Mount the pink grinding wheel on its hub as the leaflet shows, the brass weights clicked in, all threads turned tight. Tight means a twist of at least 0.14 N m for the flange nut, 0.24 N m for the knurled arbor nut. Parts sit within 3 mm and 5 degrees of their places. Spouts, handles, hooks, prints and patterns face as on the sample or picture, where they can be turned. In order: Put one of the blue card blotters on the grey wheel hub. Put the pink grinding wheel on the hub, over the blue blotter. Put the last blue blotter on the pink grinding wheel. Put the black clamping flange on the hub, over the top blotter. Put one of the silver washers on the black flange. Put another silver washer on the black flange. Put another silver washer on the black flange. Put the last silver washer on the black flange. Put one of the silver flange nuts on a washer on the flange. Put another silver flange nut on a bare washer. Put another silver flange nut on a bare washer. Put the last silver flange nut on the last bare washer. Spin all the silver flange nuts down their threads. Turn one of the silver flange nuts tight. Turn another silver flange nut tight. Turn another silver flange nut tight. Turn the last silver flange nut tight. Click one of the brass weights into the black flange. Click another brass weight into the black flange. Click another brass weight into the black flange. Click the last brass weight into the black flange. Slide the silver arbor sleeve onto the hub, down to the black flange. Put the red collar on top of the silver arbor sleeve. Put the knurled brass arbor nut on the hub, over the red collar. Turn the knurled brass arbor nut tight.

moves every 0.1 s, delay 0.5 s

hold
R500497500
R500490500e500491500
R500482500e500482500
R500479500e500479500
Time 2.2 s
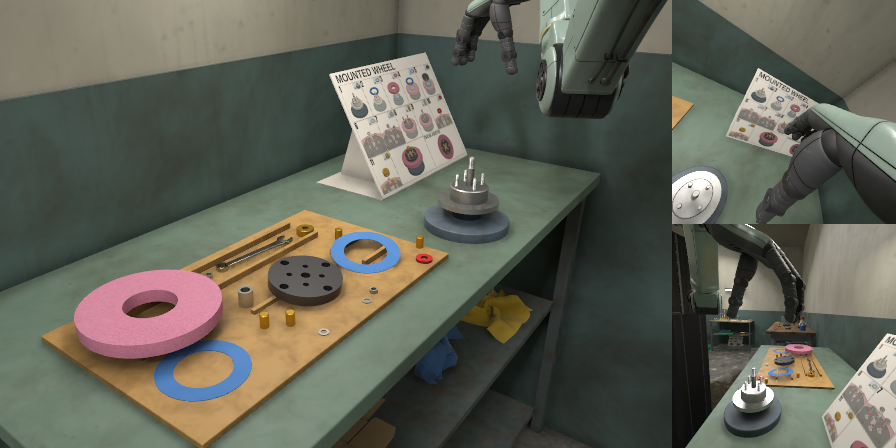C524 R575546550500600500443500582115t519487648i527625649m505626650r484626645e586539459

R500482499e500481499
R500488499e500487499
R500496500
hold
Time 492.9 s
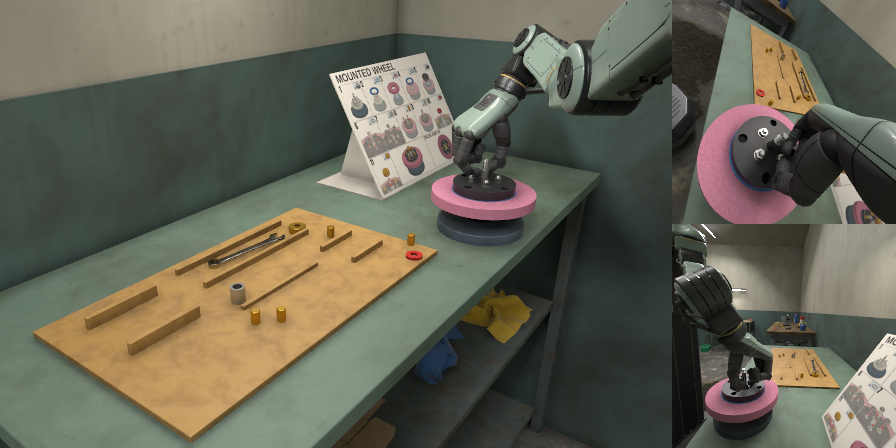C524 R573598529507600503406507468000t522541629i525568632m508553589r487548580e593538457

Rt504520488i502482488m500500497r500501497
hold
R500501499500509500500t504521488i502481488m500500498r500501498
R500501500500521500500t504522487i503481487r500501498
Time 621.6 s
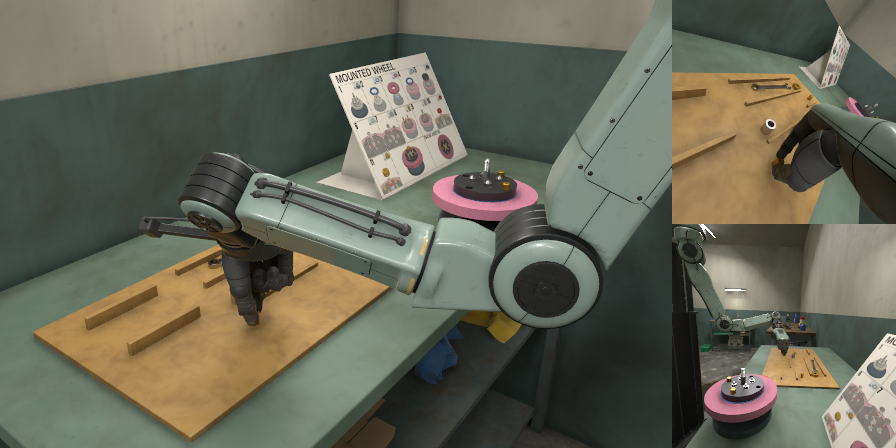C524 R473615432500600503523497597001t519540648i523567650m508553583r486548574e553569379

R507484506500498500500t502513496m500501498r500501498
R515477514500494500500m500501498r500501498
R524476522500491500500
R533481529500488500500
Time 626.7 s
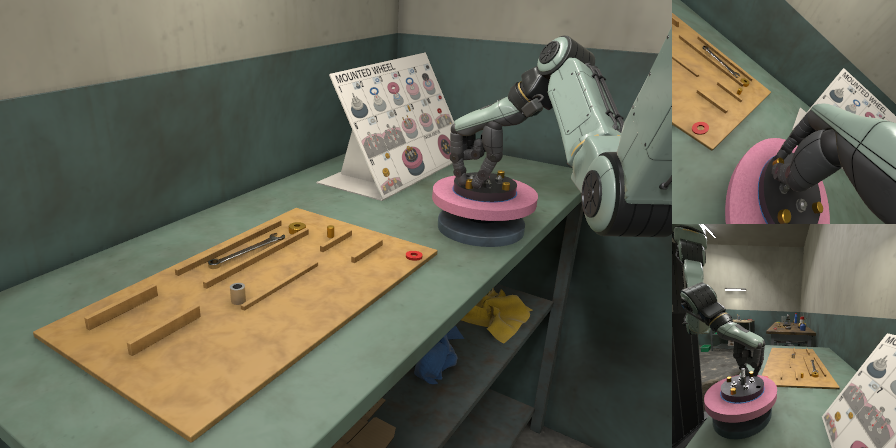C524 R564594514495600504419493558001t520540648i522567651m508554576r486552567e591565416

Rt500503499i500497499
Rt500499500i500501500
hold
Rt500499500
Rt500498500i500501500
Rt500496500i499503499
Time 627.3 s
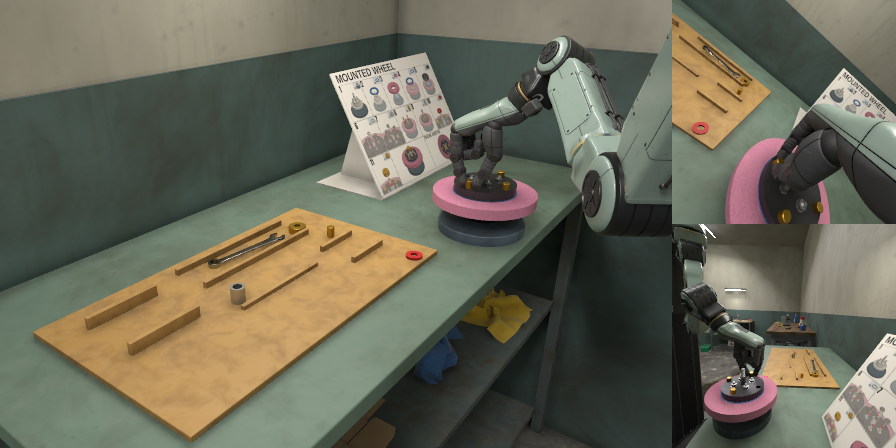C524 R564594514495600504419493558001t520540648i522567651m508554576r486552567e591565416

Rt500495500i499504499
Rt500495500
Rt501495500i500501500
R500499500t501496501
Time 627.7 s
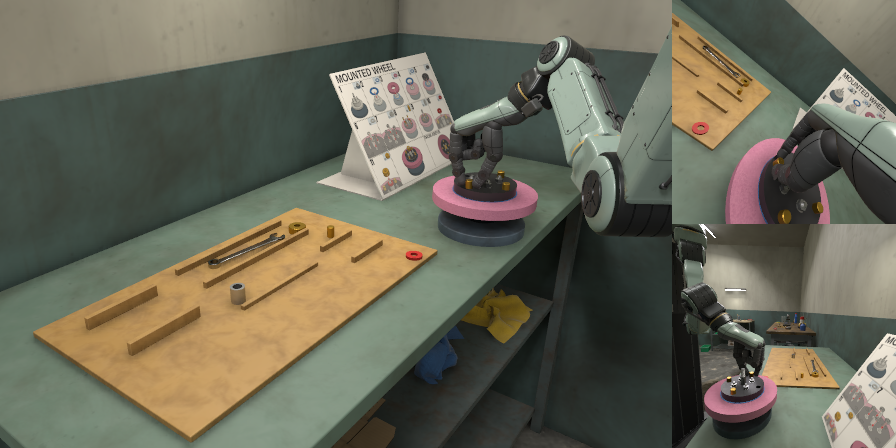C524 R564594514495600504419493558003t520539648i522569651m508554576r486552567e591565416

R500494500
R500488500t500500501m500500501r500500501
R501488499498500498500t499503500i499503500m500500502r500498505
R502491500497500497500m500499509r500499506
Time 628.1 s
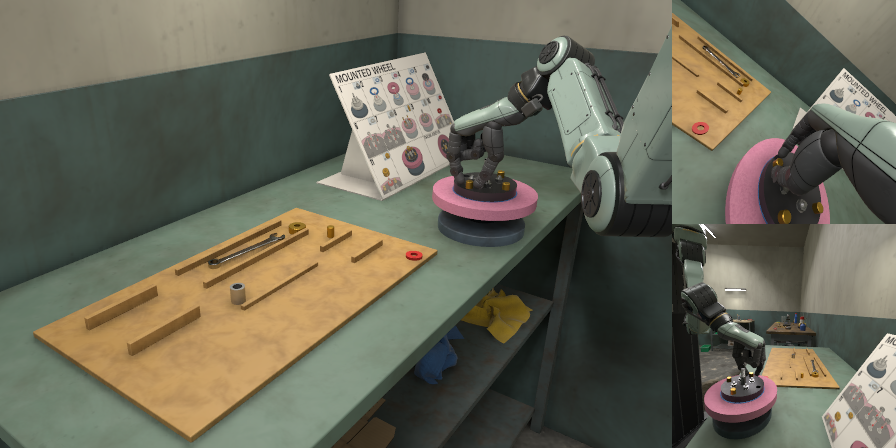C524 R564594514495600504419493558008t519536648i521573650m508554576r486552567e591565416

R501495500498500498500t500503500m500499506r500499506
R500498500t500503500m500497506r500499506
Rm500498505r500498505
Rr500498504
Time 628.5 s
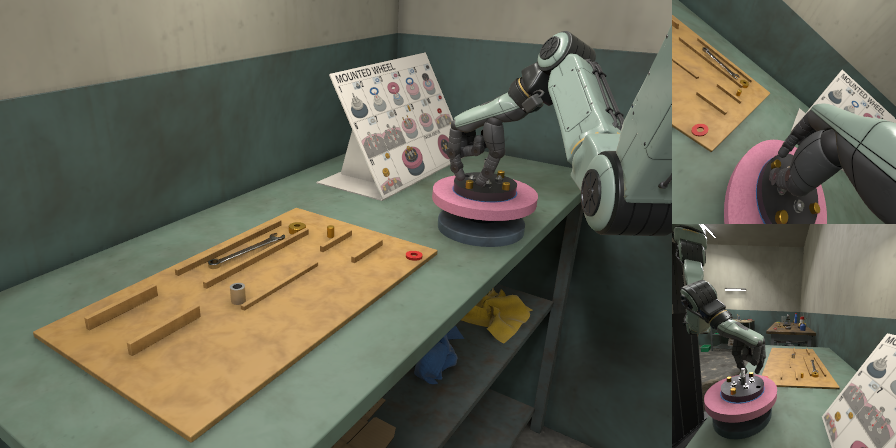C524 R564592514495600504419493558012t520532648i521573650m508554576r486552567e591565417

Ri500498500m499502505r500499503
Rt500504500i501495500
hold
Rt500504500i501495500
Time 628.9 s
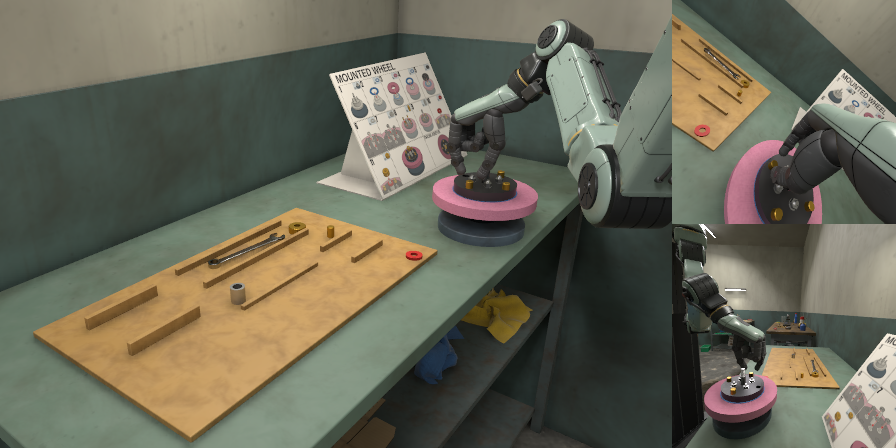C524 R565589514498600501419497558009t520536648i521576650m508552583r486550575e591563419

Rt499503500i500495500
Rt499503500i500495500
Rt500503500i501495500
Rt500504500i500495500
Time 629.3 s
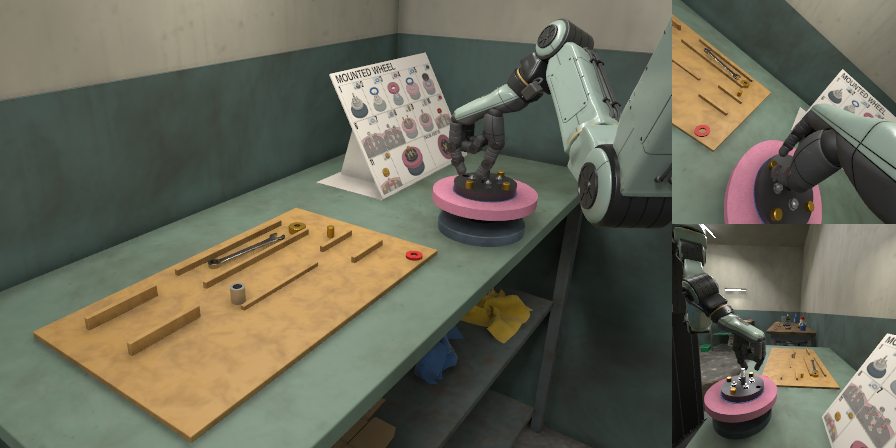C524 R565589514498600501418497558006t520538648i521574650m508552589r486548580e591563419

Rt500504500i500496500
Rt500504500
R500501500t500504500
R500505500t500504500
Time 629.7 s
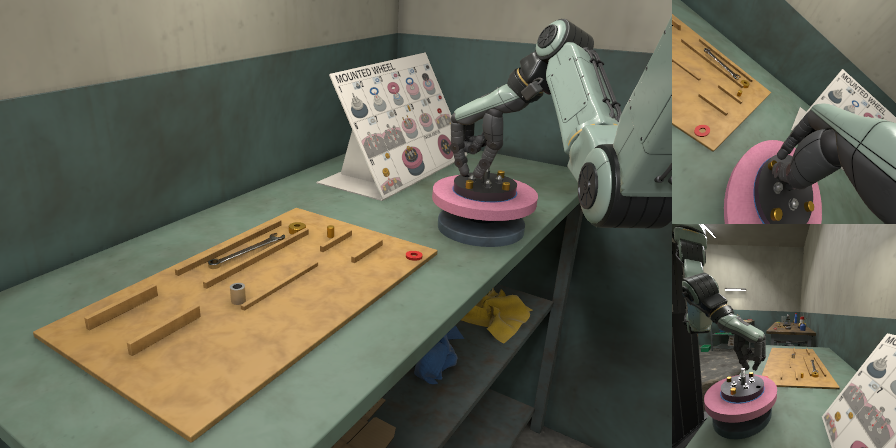C524 R565589514498600501418497558000t519542648i522568650m508552590r486548580e591563419

R500508500t501506498i502492497m500500499r500500499
R500509500t501506498m500500496r500500496
R500508500t501503499i501495499
R500510499t501508497i501491497m501500496r500500496
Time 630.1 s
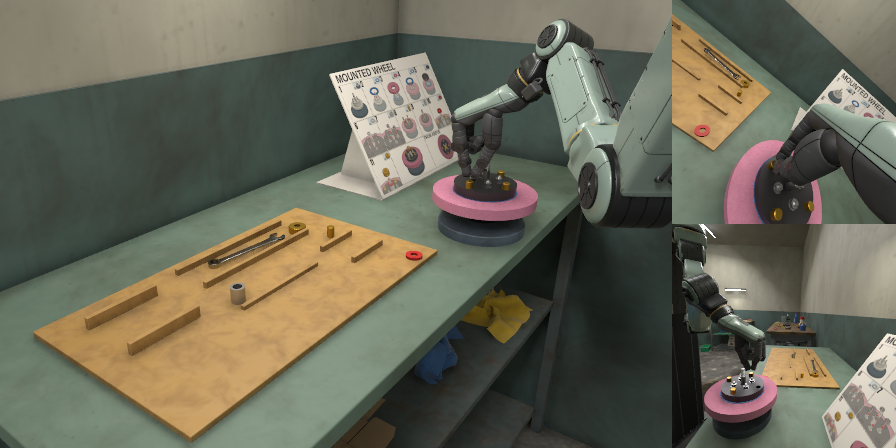C524 R565589514498600501418497558000t519546648i522564651m508552590r486548580e591563419

R500513499t502517494i503482493m501500496r500500497
R500515499t503525490i505474489m500500496r500500497
R500517499m500500496r500501497
R500517499i502475488m500500496r500501497
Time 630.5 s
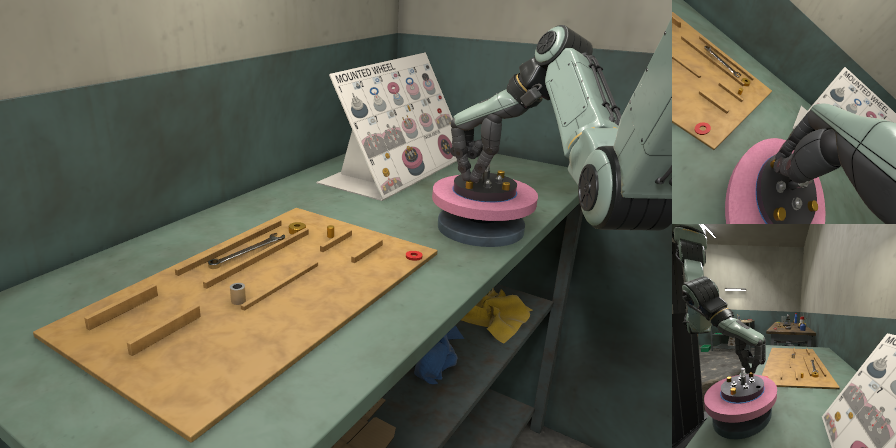C524 R565592514498600502418497558000t520548649i523562650m508553588r486548579e591564418

Rt502508498i501494498
Rt502510497i501492497m500501500r500501499
Rt505526490i505476489m500501500r500501499
R500515500m500501498r500501498
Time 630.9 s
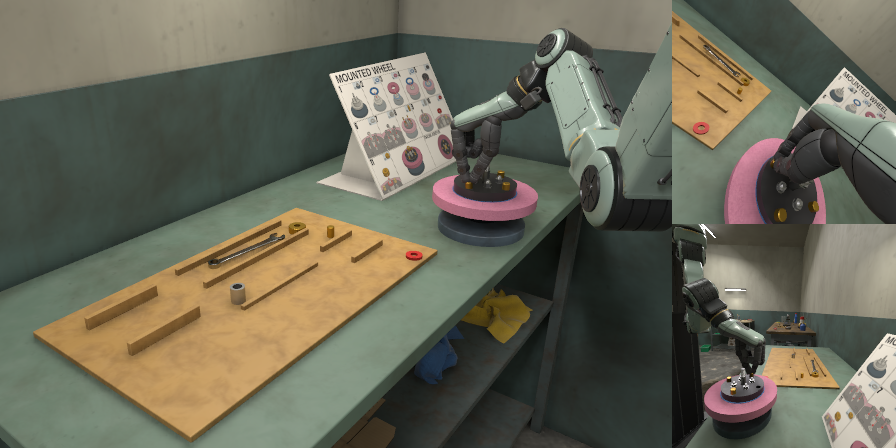C524 R565592514497600503419496558000t520549648i526561650m508553583r486548574e591564418

R500509500r500501498
R500502500m500500497r500501498
R500496500
R500491500r500501499
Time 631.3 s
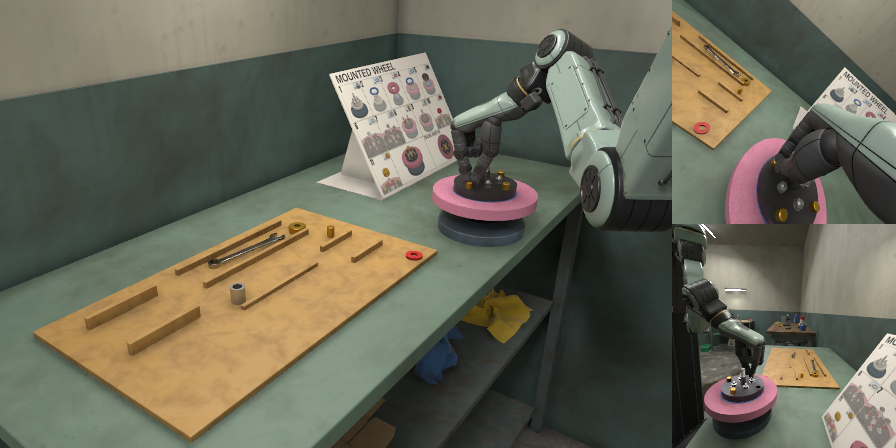C524 R565593514497600503418496558000t518548648i523560650m508553580r486550571e591564418

R500492500
R500496499
hold
hold
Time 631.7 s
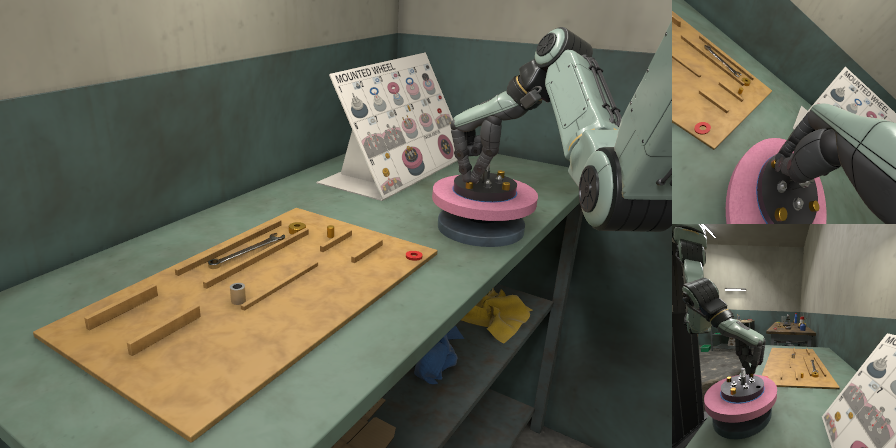C524 R565592514498600502418497558000t517549648i523561650m508554577r486551569e591564418

R494499500500503500500t505524490i505476489
R487498498500507500500t504513494i503487494m500500503r500499503
R477501496500512500500t503495499i500506499m500500507r500497508
R470504496500516500500t502483500i498519500m500497510r500499508
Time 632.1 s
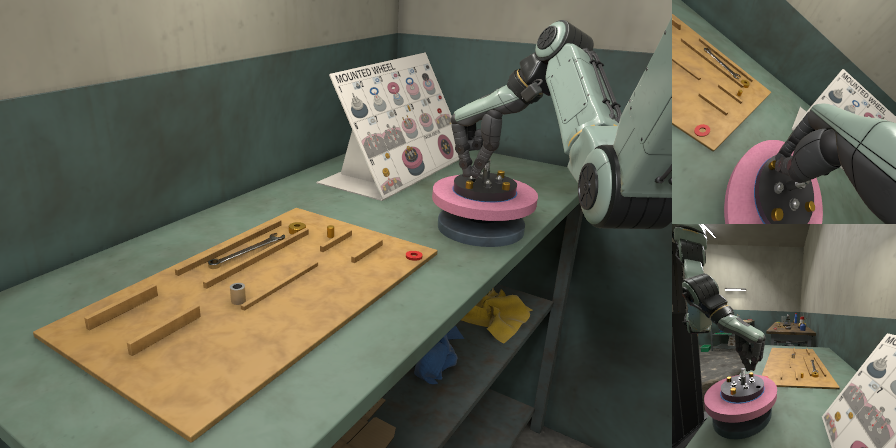C524 R565590513498600502419497558000t517550648i523561650m508554576r486552568e591563419

R467507495500518500500t501482501i498519501m500499509r500499507
R466508495501518500500t500487501i498514501m500500507r500499505
R467509495501518500500m500500503
R467509495500519500500i499501500m500500502
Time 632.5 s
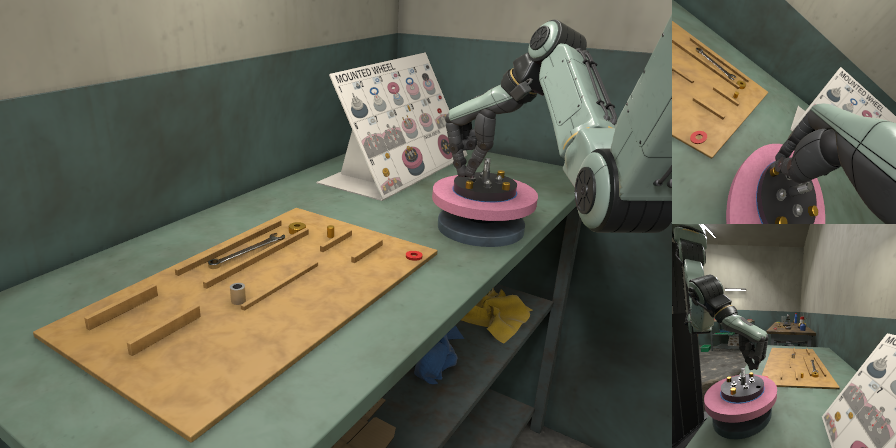C524 R561589513498600501423497564000t518549648i523562650m508553578r486551569e589564418

R467509496500518500500
R467509496501518500500
R467510495501518500500
R467510495500518500500t500501500
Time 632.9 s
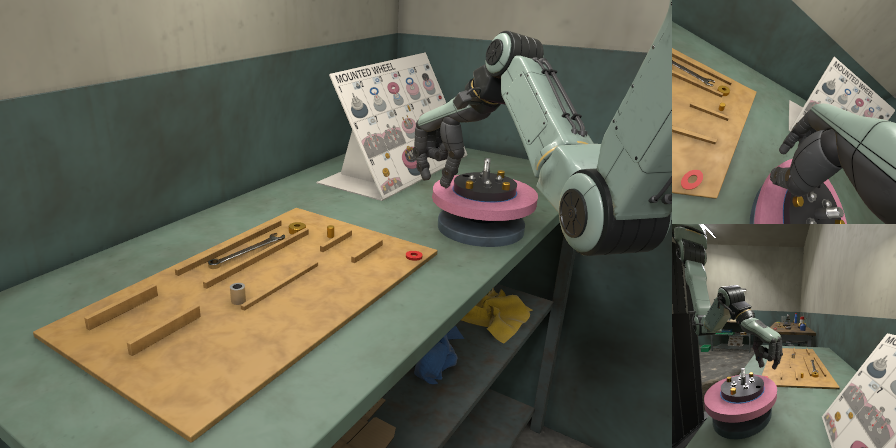C524 R548592511498600502441498580014t519533648i521580650m508552588r486549578e583568410

R468509495500518500500
R468509495500518500500
R467510496500518500500
R467511496500518500500
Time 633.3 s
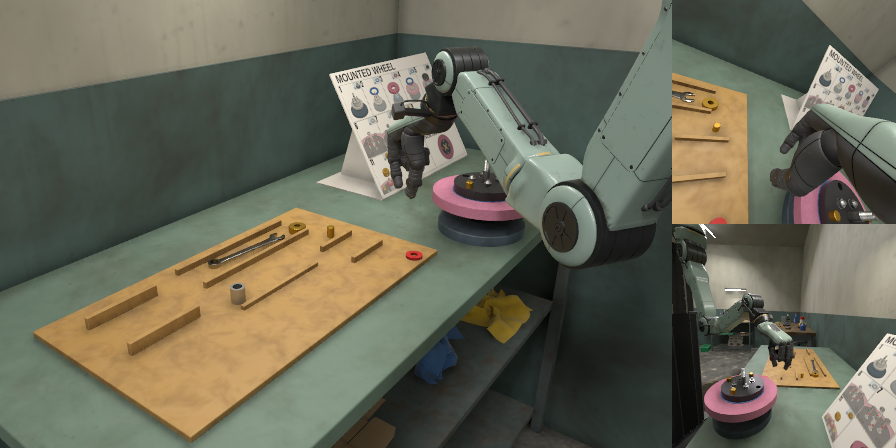C524 R532597509499600502469497595016t519532648i521581650m508552590r486548580e576569405

R467512496500518500500
R469512496500517500500
R477511496500513500500
R486510498501508501500
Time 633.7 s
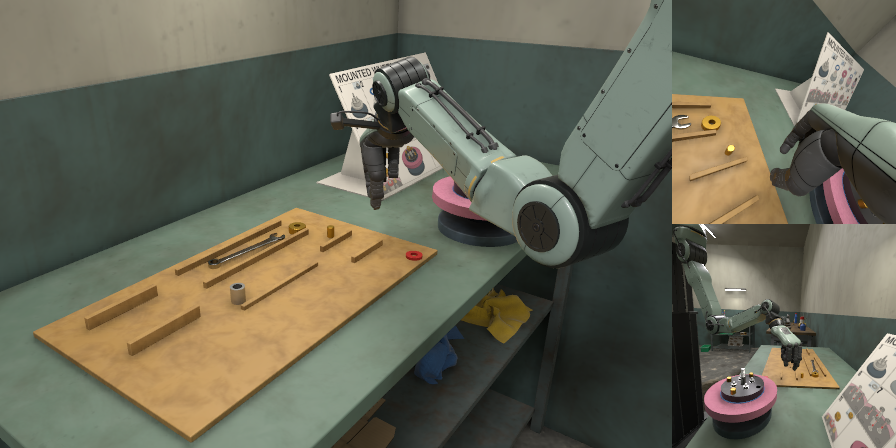C524 R517601507500600502497498600015t519532648i521581650m508552590r486548580e568568405

R495506499
R499502499500501500500
hold
hold
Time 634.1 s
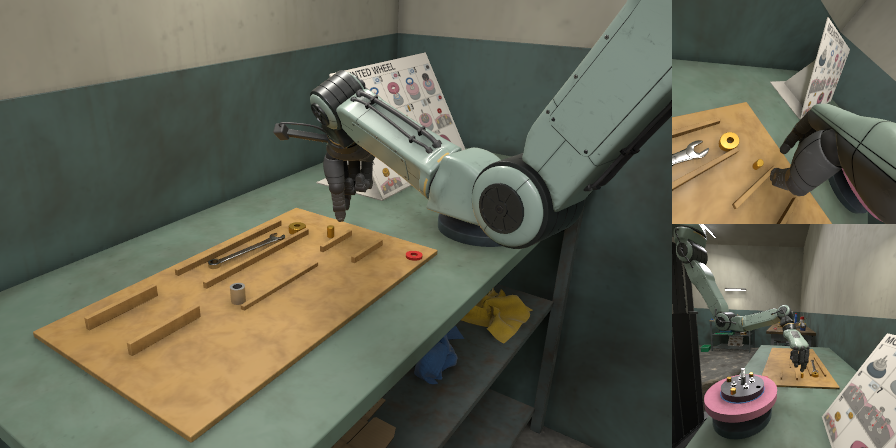C524 R503606505501600502523498597015t519532648i521581650m508552590r486548580e557563408

hold
hold
hold
R498502501
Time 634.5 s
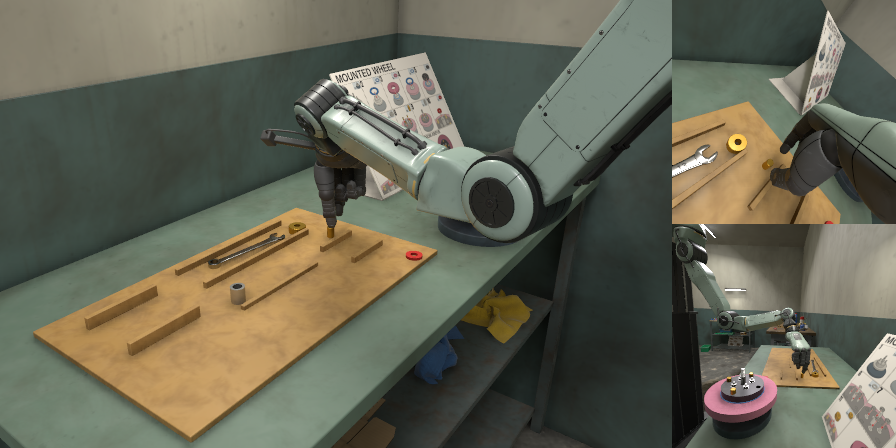C524 R501608505501600503528497596015t519532648i521581650m508552590r486548580e553561409

R496506502
R496510502
R496512501
R498510500
R500506500
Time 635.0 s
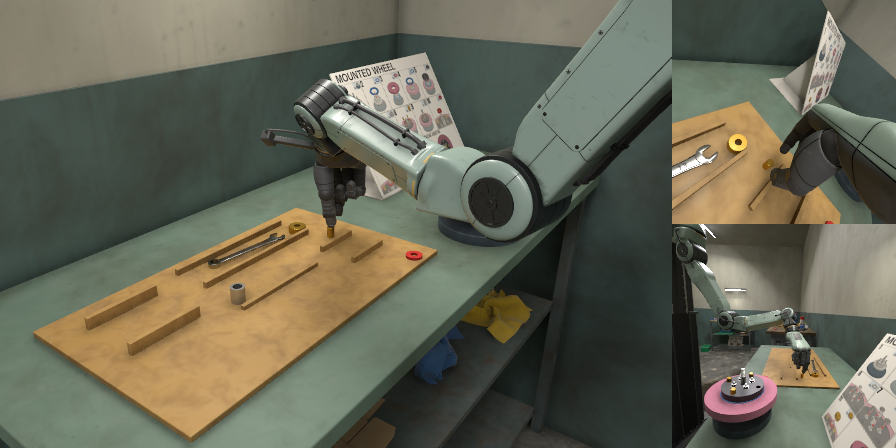C524 R501608505501600503528497596015t519532648i521581650m508552590r486548580e553561409

R501503500
hold
hold
Ri500498500
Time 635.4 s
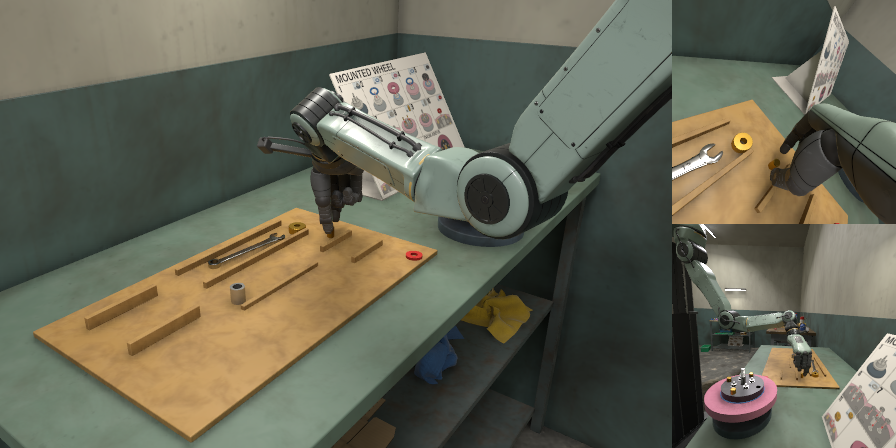C524 R499613505501600502528497596015t519532648i521581650m508552590r486548580e552560410

Rt500504500i500495500
Ri500495500
Ri500494500
Rt500503500i501495500
Rt500503500i501494500
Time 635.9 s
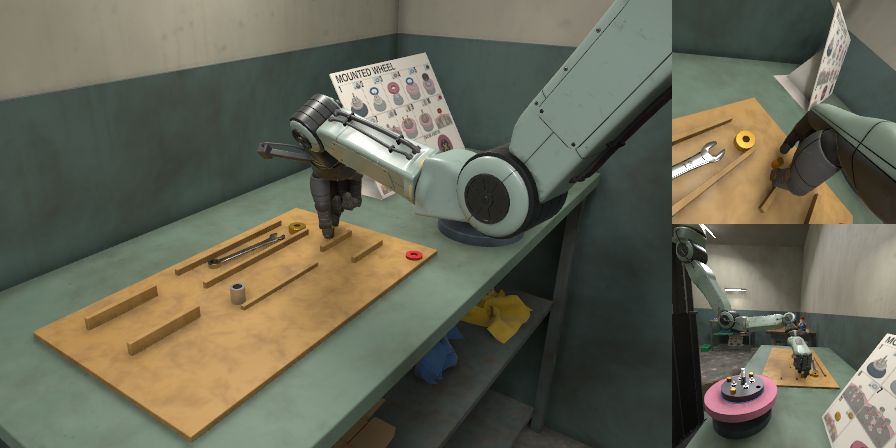C524 R499614505501600503528497596015t519532648i521581650m508552590r486548580e552561410

Rt500503500i501494500
Rt500503500i501494500
Rt500503501i501494500
Rt500502499i500496498m500500499
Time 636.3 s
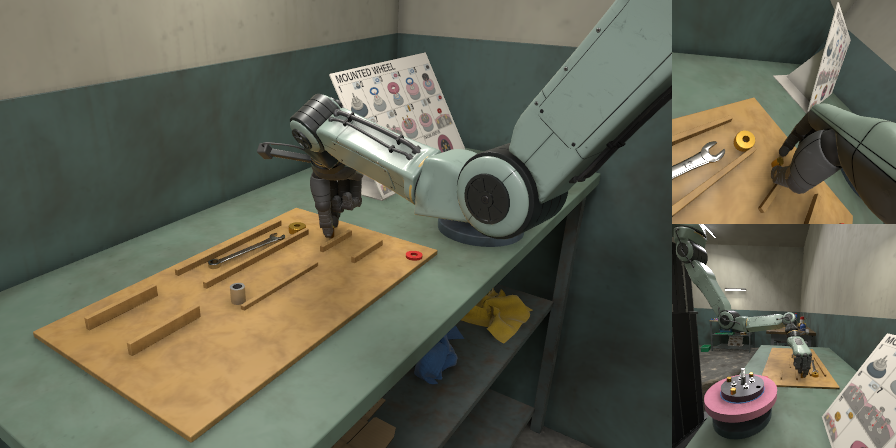C524 R499614505501600503528497596008t520536648i521575651m508552590r486548580e552561410

Rt500508497i501491496m500500497r500500497
Rt501513495i502486494m500499496r500500496
Rt501514496m500500496
R500500500t502513496m500500496r500500497
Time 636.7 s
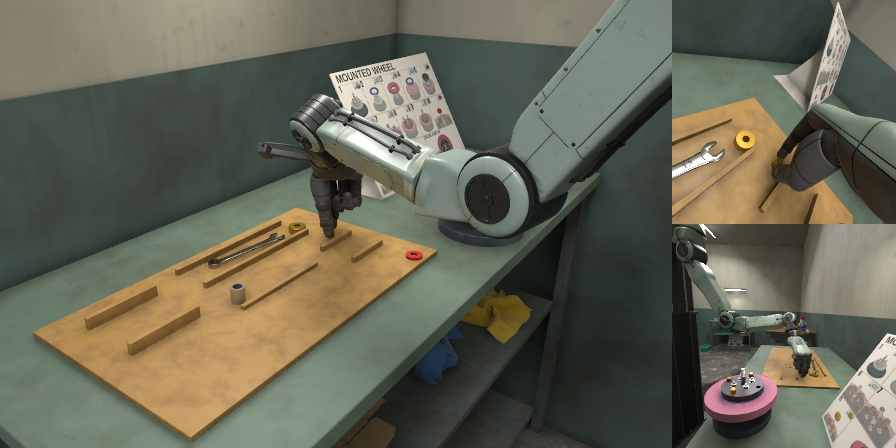C524 R499614505501600503528497596003t520539648i522570651m508552590r486548580e552561410

Rm500500496r500500497
Rm500500496r500500497
Rm500500496r500501497
R500499500t503513497m500500496r500501497
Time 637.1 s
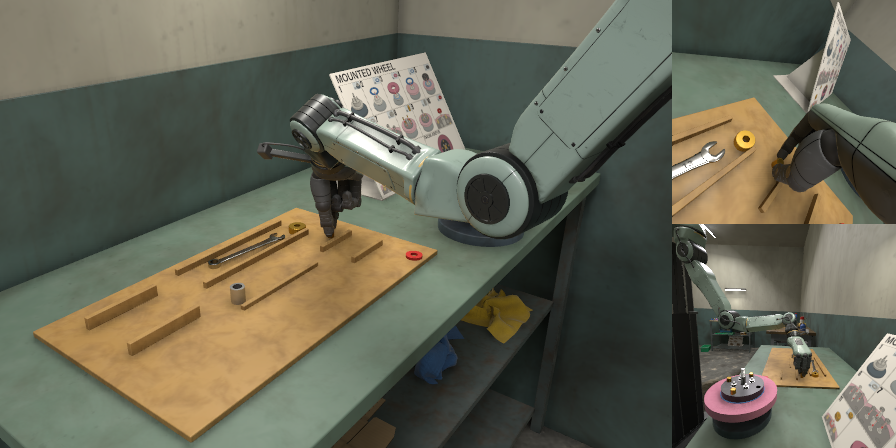C524 R499614505501600503528497596001t519540648i522567650m508552587r486549576e552561410

R501494500
R503488501m500501497r500501497
R512480504499502500500
R522474508499503500500
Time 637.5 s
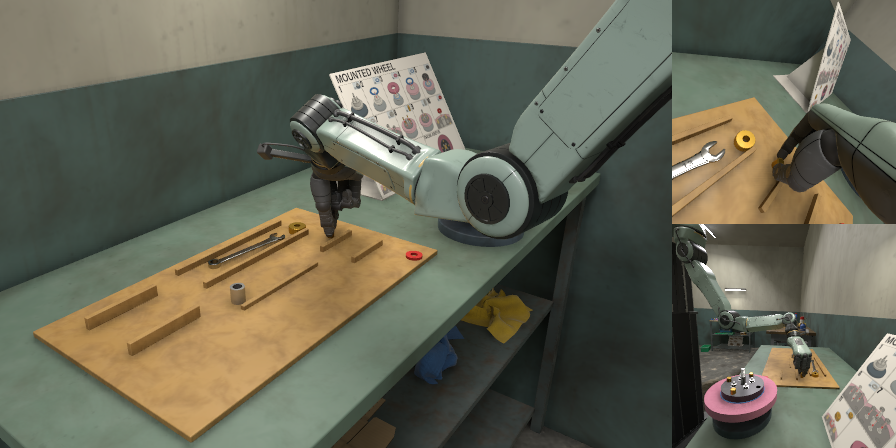C524 R499614505501600503528497596001t519540648i522567650m508552582r487549573e552561410

R532475512500505500500t503513496m500501498r500502498
R541479515500506500500
R545483516500507500500
R546486517500507500500
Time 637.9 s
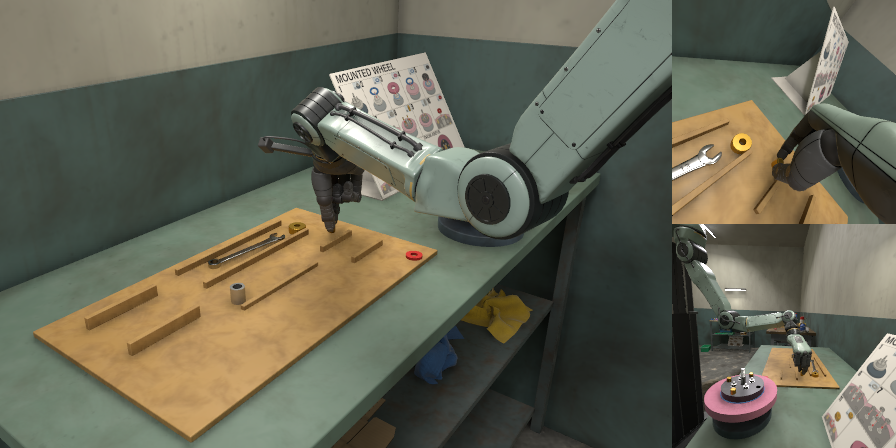C524 R501611506501600503529497596001t519540648i522567650m508553578r486550569e553561410

R546488517500507499500
R546488517500507499500
R546488517500507499500
R546488517500507500500
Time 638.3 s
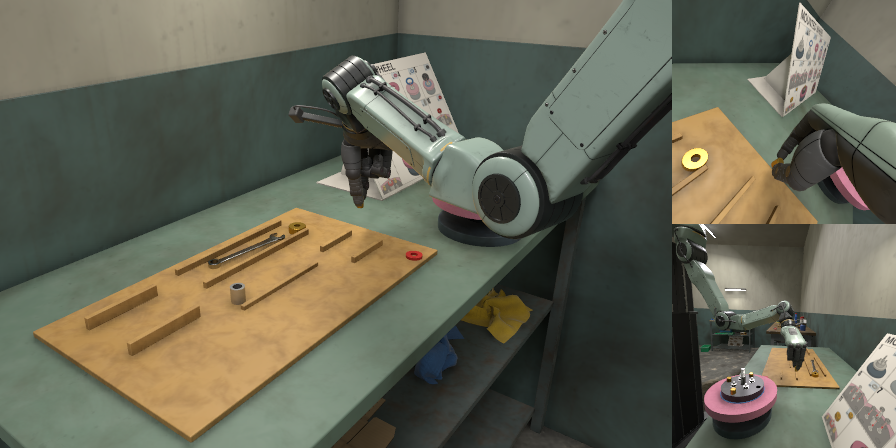C524 R516600512500600502536498593001t519540648i522567650m508554576r486552567e557562412

R546488517500508500500
R546488516500508499500
R542489515500506499500
R536490513500505499500
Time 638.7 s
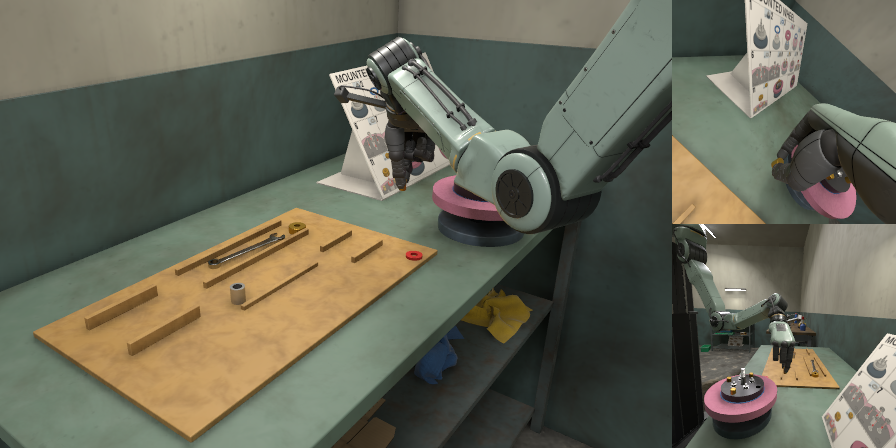C524 R537594519501600502546498589001t519540648i522567650m508554575r486552567e564562415

R526493509501504499500
R515496506501503500500
R506498503
R501499501500500499500
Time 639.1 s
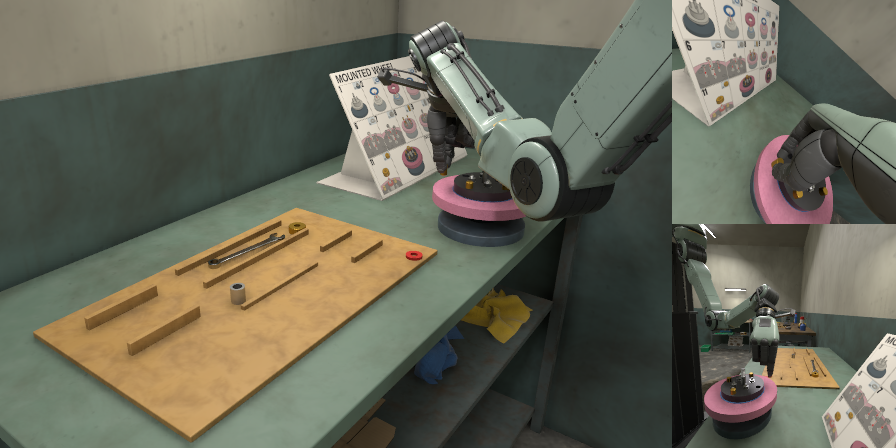C524 R557589527501600502556498583001t519540648i522567650m508554575r486552567e570561420

hold
hold
hold
hold
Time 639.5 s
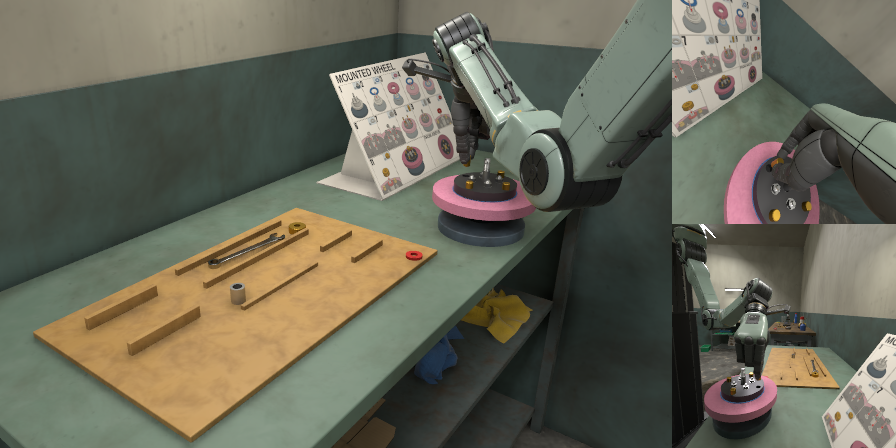C524 R567587530501600502560498580001t519540648i522567650m508554575r486552567e573559424

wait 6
R500505500
R500510500499501500500
R500512500498501500500t504513496i502488496
R499511500
R500508500
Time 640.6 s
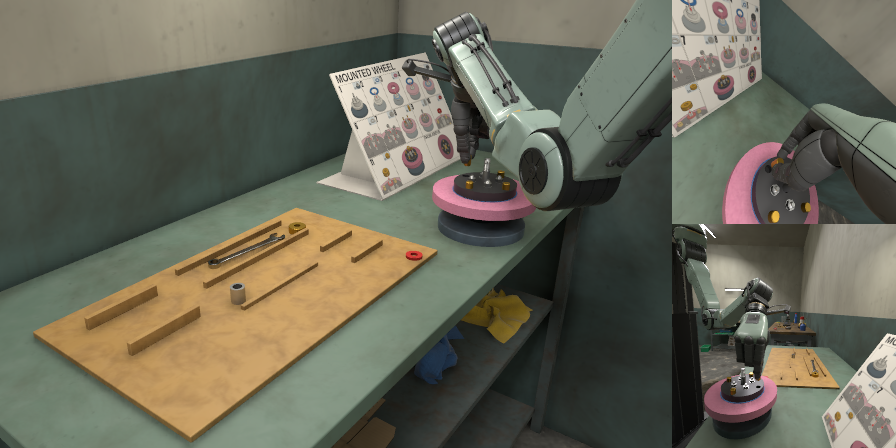C524 R567587530502600502560497580001t519540648i522567650m508554575r486552567e573559424

R500505499
R500504500
R500505500
hold
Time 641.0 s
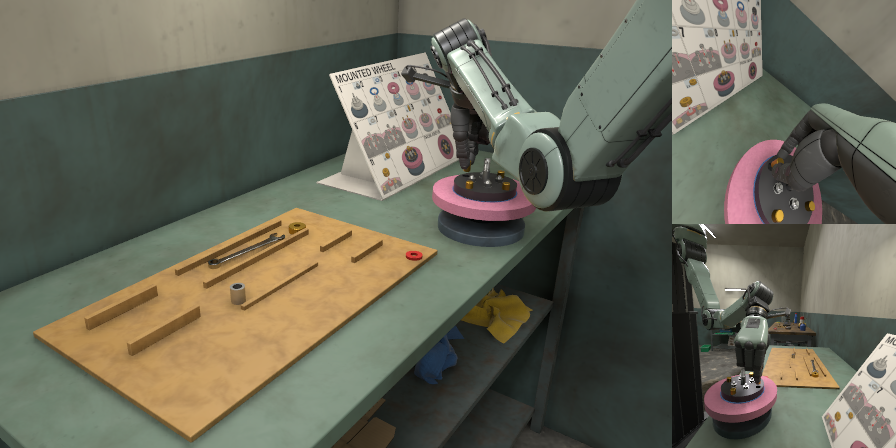C524 R567590530502600500561499580001t520540648i522568650m508554575r486552567e573559424

hold
hold
hold
hold
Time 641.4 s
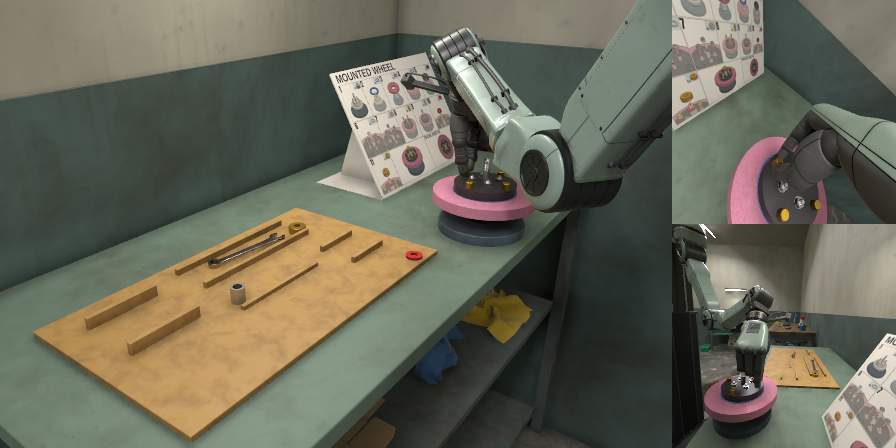C524 R567593530502600500561499580001t521540648i522568650m508554575r486552567e574559424

Rt501506498i501493498
Rt499500500i500499500
Rt500499500i500501500
hold
